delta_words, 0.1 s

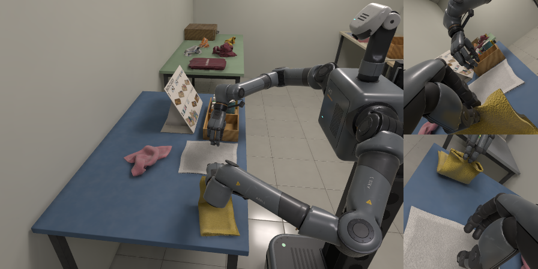R 72 663 1032, 1 100 -1, -43 0 -90, 29, tips 17 24 123, 26 70 124, 6 70 125, -13 40 66. L 57 669 763, -2 87 49, 1 49 -87, 1, tips 14 -35 124, 24 -51 125, 6 -53 126, -14 -43 56. Base. Camera 789, 0 52 85, 100 1 0

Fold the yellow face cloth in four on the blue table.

R right 0 open 1t500500500i500500500r500500500 L down 1 near 20 tipaway 7 close 1t506470487i499516494m500515491r500500500
